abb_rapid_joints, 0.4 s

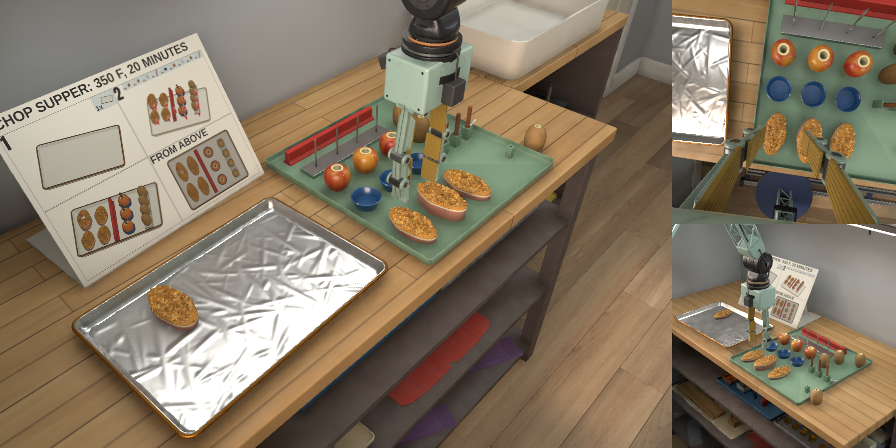R joints -8 36 113 1 30 6, 723 105 100, 1 1 -100, 2 -100 -1, 72. Torso joints 158. Camera 211 810 728, 54 -53 -65, -71 -71 -1
MoveAbsJ [-8.2,36.4,113.4,1.4,29.6,6.1], vmax, fine, tool0;
g_MoveTo 71.8;
Set_torso [157.7];

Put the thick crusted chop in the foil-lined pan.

MoveAbsJ [-3.6,36.3,116.2,-0.1,27.5,3.0], vmax, fine, tool0;
